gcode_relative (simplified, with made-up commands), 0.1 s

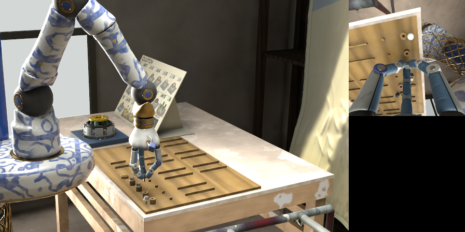R 370 -106 81, 0 0 -100, -91 41 0, 8, tips 0 -11 146, 11 6 146, -10 6 146. Base. Camera 144 -1590 708, 20 94 -29, 98 -21 1

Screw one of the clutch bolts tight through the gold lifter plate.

G91 G1 X-1.1 Y14.1 Z2.2 A-0.1 B-0.1 C2.7 S0.0
